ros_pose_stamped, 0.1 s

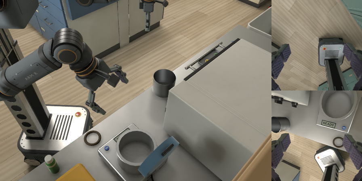R 537 -451 295, 40 11 -91, -52 -79 -33, 106. L 641 215 120, 0 0 -100, 0 -100 0, 106. Camera 618 -907 844, -2 66 -75, 100 4 1
right_pose: {position: {x: 0.5373, y: -0.4515, z: 0.2952}, orientation: {x: -0.928, y: 0.304, z: -0.180, w: 0.117}}
right_gripper: {position: 0.1059}
left_pose: {position: {x: 0.6407, y: 0.2154, z: 0.1195}, orientation: {x: -1.000, y: 0.001, z: 0.000, w: 0.002}}
left_gripper: {position: 0.1060}

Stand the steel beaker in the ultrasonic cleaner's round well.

right_pose: {position: {x: 0.5846, y: -0.4249, z: 0.2378}, orientation: {x: -0.892, y: 0.396, z: -0.169, w: 0.141}}
left_pose: {position: {x: 0.6406, y: 0.2157, z: 0.1194}, orientation: {x: -1.000, y: 0.001, z: 0.000, w: 0.001}}
